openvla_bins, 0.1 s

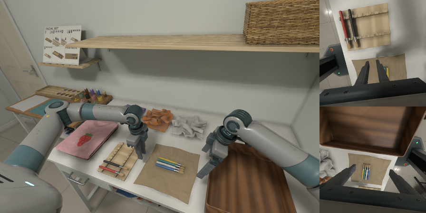R 189 240 658, -26 73 63, -37 53 -76, 128. L -95 253 796, 7 84 54, 37 -53 76, 26. Base. Camera 1533, -7 -84 -54

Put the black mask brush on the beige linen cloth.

128 128 128 128 128 128 255 112 130 129 128 128 128 52 128 128 128
